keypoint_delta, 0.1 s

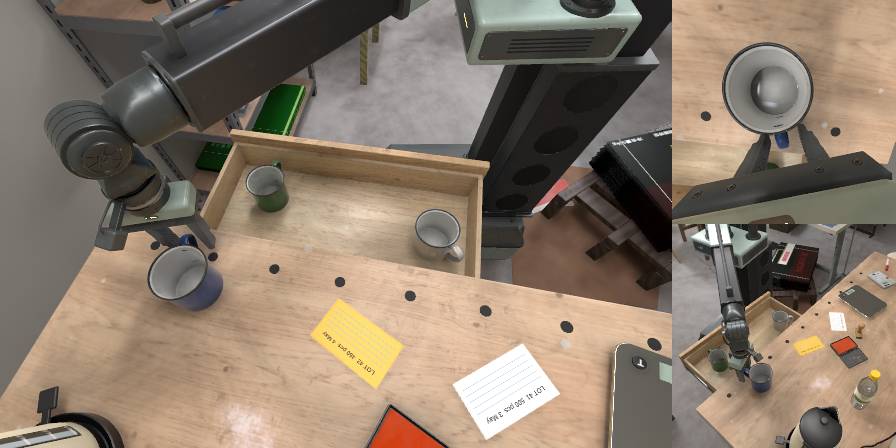R -285 512 256, 0 100 0, -99 0 -13, 46. Camera 710, -6 87 49, 100 7 0

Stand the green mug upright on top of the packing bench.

R501499502499501500499500500
